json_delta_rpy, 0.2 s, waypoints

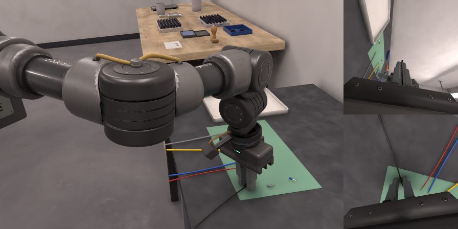R 345 -686 15, 10 -3 -99, 26 97 0, 14. L 524 -377 124, 26 -97 0, 0 0 100, 1. Camera -179 -920 494, 68 57 -46, 61 -79 -8

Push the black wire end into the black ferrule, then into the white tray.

{"right": {"position": {"x": -0.2, "y": 0.2, "z": -0.1}, "rotation": {"roll": 0.0, "pitch": -0.1, "yaw": -0.1}, "grip": 0.00}, "left": {"position": {"x": 0.4, "y": 0.3, "z": 0.6}, "rotation": {"roll": 0.4, "pitch": 0.0, "yaw": 0.2}, "grip": 0.00}}
